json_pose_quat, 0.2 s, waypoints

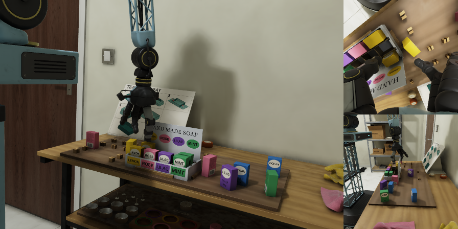R 554 -28 906, 5 3 -100, 44 90 5, 83, tips 0 -60 176, 30 121 161, 0 46 178, -30 124 157. Base. Camera -335 -731 1155, 83 53 -15, 55 -83 8
{"arm": {"position": [0.554, -0.028, 0.906], "rotation": [0.022, 0.227, 0.973, 0.020], "gripper": 0.083, "thumb": [0.000, -0.060, 0.176], "index": [0.030, 0.121, 0.161], "middle": [0.000, 0.046, 0.178], "ring": [-0.030, 0.124, 0.157]}, "base": [0.000, 0.000, 0.000]}

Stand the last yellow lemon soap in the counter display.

{"arm": {"position": [0.553, -0.008, 0.901], "rotation": [-0.036, 0.370, 0.928, 0.037], "gripper": 0.079, "thumb": [0.000, -0.056, 0.176], "index": [0.030, 0.125, 0.157], "middle": [0.000, 0.044, 0.178], "ring": [-0.030, 0.124, 0.158]}, "base": [0.000, 0.000, 0.001]}
